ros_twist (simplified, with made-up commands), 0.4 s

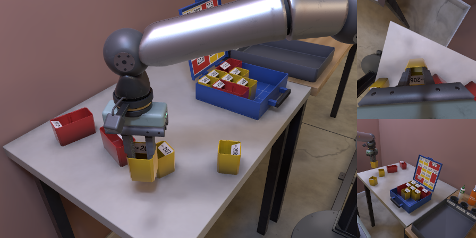R 562 -444 121, 1 0 -100, 47 -88 0, 29. Camera 891 -95 540, -65 -50 -57, -59 81 -3

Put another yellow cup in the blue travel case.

twist: {linear: {x: -0.276, y: 0.004, z: 0.041}, angular: {x: -0.02, y: -0.01, z: 0.54}}
gripper: {position: 0.032}
